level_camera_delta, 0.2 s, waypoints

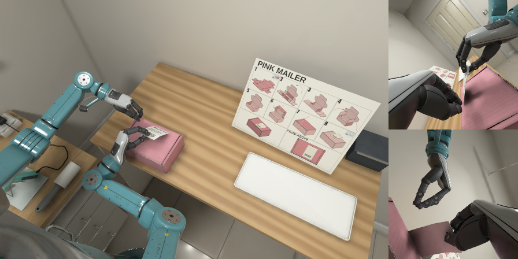R -220 722 460, 72 42 56, 9 -85 53, 0, tips 15 41 124, 21 54 125, 4 52 125. L -265 741 551, 40 91 -13, -86 42 28, 0, tips 14 -41 124, 21 -51 126, 4 -50 125. Base. Camera 873, -5 83 55, 100 6 0

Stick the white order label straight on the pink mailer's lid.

R495514491500500500501t500503499i500499500m500499499 L500500500500500500501t500497499i500502499m500501500 B500499500
